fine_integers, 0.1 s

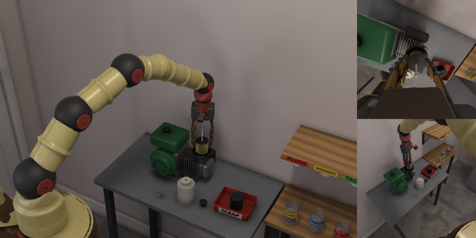R 783 -9 221, 0 0 -100, 61 -79 0, 51. Camera -454 -1113 1483, 58 58 -57, 70 -71 -1
78263,-912,22101,29751,10075,-60,5095

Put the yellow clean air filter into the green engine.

78162,-907,21646,29742,10073,-18,4253
